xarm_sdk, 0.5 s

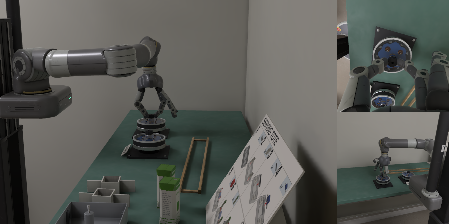R 481 236 95, 3 0 -100, 98 18 3, 20, tips 0 -23 175, 30 108 170, 0 20 177, -30 96 176. Base. Camera 640 -1629 519, -4 97 -22, 100 5 0
arm.set_servo_cartesian([480.9, 235.9, 94.7, 178.4, 0.1, 100.3])
arm.set_gripper_position(112)
arm.move_thumb(0.0, -23.4, 175.0)
arm.move_index(30.3, 107.8, 170.4)
arm.move_middle(0.0, 20.0, 177.4)
arm.move_ring(-30.3, 96.2, 175.7)
base.move(0.0, 0.0, 0.0)

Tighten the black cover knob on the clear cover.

arm.set_servo_cartesian([481.0, 234.4, 95.5, 178.1, -0.2, 41.9])
arm.set_gripper_position(31)
arm.move_thumb(0.0, -3.1, 166.4)
arm.move_index(30.3, 108.2, 170.1)
arm.move_middle(0.0, -12.9, 161.6)
arm.move_ring(-30.3, 95.7, 175.9)
base.move(-0.2, 0.0, 0.0)
